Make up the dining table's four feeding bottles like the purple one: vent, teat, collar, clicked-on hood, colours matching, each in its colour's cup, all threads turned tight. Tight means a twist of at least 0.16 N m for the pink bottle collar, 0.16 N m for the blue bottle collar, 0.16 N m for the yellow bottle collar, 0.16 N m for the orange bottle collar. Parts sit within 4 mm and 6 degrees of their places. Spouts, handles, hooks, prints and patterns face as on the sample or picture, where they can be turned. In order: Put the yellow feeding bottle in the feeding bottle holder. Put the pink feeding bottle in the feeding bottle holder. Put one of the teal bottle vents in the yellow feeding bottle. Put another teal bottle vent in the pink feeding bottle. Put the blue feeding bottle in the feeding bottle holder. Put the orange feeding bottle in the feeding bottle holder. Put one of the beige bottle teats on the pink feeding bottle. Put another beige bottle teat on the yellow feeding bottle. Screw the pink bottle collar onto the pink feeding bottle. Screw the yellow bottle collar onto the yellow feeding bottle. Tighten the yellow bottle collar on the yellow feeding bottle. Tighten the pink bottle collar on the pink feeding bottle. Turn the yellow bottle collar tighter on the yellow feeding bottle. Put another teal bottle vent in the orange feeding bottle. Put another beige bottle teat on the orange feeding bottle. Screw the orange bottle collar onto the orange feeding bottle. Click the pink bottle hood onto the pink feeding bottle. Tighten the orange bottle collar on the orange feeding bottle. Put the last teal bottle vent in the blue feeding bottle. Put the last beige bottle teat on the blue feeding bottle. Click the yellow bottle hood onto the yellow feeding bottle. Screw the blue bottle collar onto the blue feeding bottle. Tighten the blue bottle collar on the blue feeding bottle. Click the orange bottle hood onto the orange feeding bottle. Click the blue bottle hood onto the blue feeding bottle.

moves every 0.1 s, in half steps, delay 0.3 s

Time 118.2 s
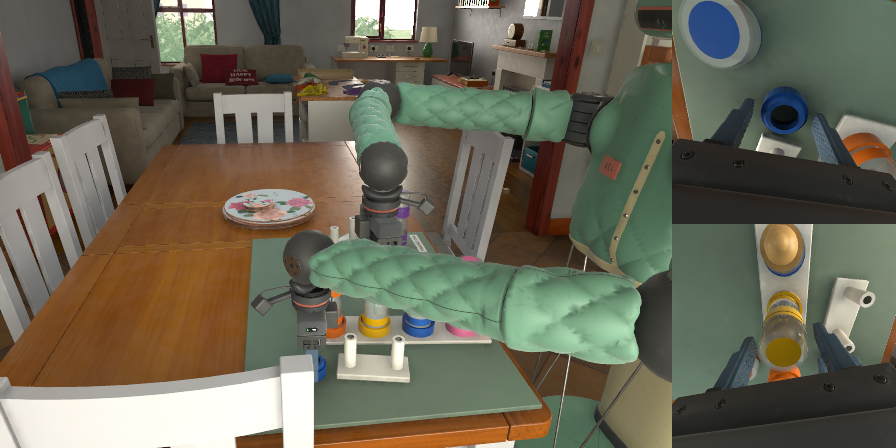C524 R522619460500600500525500403067e533556586 L491648428500600500492500600069e592571355

R498460504
R494442506
R476444518
R454460532 L502498504500498500500
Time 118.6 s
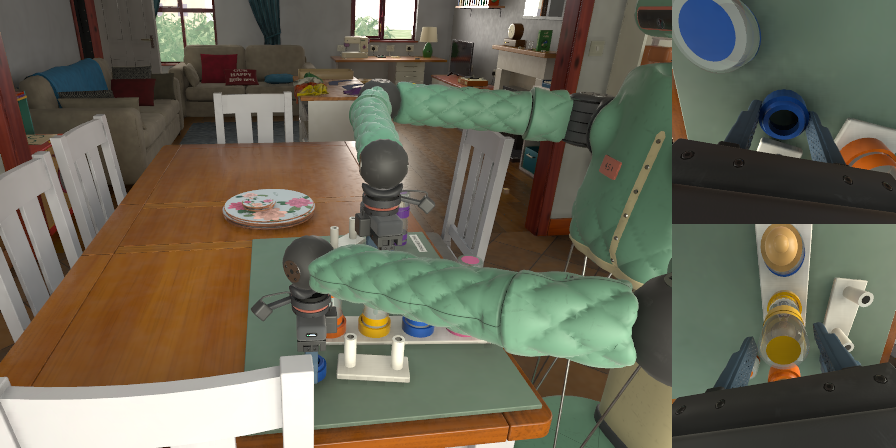C524 R522618460500600500525500403067e533555586 L491650428500600500492500600053e592571355

R428480548e504496524 L502494504500484500500
R412494556 L504488504500470500500
R408502558 L506474504500464500500
R412508554 L510460506500464500500
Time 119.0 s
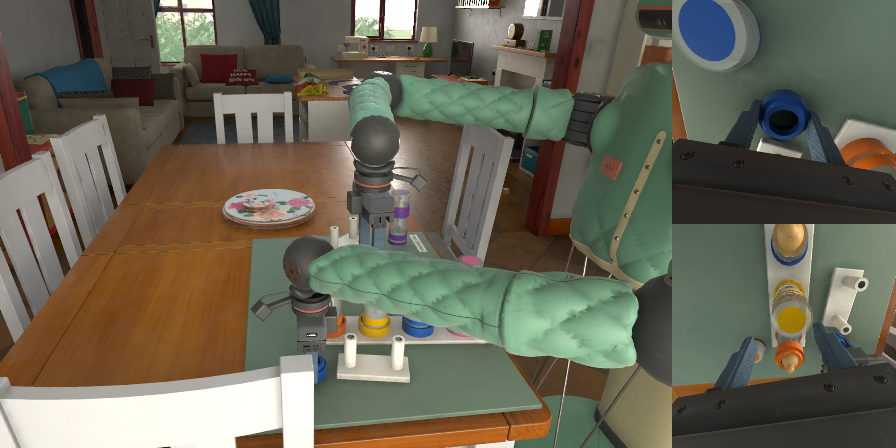C524 R518608462500600500525500403067e534551589 L491650428500600500492500600053e592572355

R430528544 L516438510500464500500e494474504
R450554534e498538504 L522422514498464500500e496468502
R468582524 L528412518500464500500e498470502
R476594516 L532412520500464500500
